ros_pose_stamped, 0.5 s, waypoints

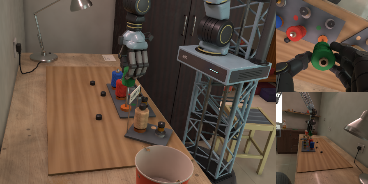R 561 40 198, 0 0 -100, -6 100 0, 47, tips 0 -34 176, 30 27 177, 0 36 179, -30 27 177. Camera 1171 1010 623, -52 -75 -41, -85 52 11
pose: {position: {x: 0.5609, y: 0.0403, z: 0.1983}, orientation: {x: -0.029, y: 1.000, z: -0.002, w: 0.002}}
gripper: {position: 0.0469}
thumb: {thumb_x: 0.0000, thumb_y: -0.0340, thumb_z: 0.1757}
index: {index_x: 0.0303, index_y: 0.0273, index_z: 0.1775}
middle: {middle_x: 0.0000, middle_y: 0.0362, middle_z: 0.1786}
ring: {ring_x: -0.0303, ring_y: 0.0275, ring_z: 0.1773}

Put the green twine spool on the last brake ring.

pose: {position: {x: 0.5609, y: 0.0409, z: 0.1906}, orientation: {x: -0.029, y: 1.000, z: 0.001, w: 0.004}}
gripper: {position: 0.0320}
thumb: {thumb_x: 0.0000, thumb_y: -0.0309, thumb_z: 0.1750}
index: {index_x: 0.0303, index_y: 0.0278, index_z: 0.1774}
middle: {middle_x: 0.0000, middle_y: 0.0285, middle_z: 0.1768}
ring: {ring_x: -0.0303, ring_y: 0.0293, ring_z: 0.1773}
